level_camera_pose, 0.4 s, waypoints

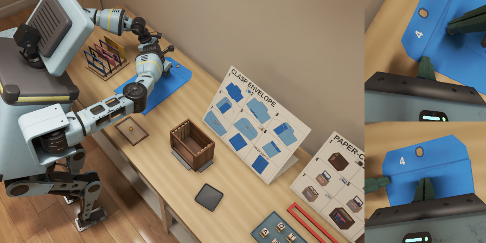R -90 1214 1213, 28 91 30, 73 0 -68, 2. L -149 1216 1302, 38 90 -21, -48 0 -88, 0. Base. Camera 1234, -1 81 59, 100 1 0
R477803553528591530573500432002 L463804576538590479452500412000 B500500500

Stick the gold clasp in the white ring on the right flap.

R478804553528591530573500432013 L462807576537591480452500412000
